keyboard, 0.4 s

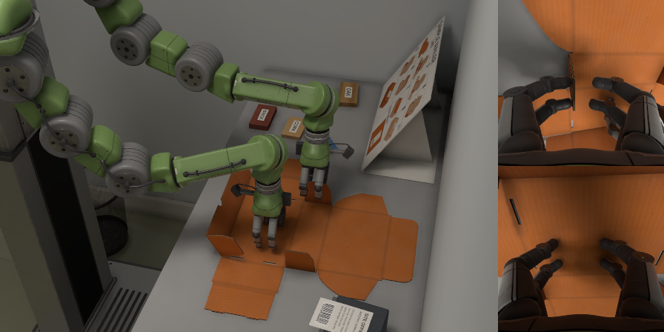R -1 1237 1201, 1 100 0, 25 0 97, 60, tips 19 -41 146, 18 35 145, -18 38 145, -18 -39 145. L 112 1200 1302, -4 98 -18, -24 -18 -95, 27, tips 18 22 130, 18 -21 129, -18 -21 129, -18 20 129. Base. Camera 1253, -3 65 76, 100 4 0

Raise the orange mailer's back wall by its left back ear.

R> z14 L> a10 f2 w14 i8 l2 x9 thumb 0 -3 1 index 0 2 2 middle 0 2 2 ring 0 -2 2
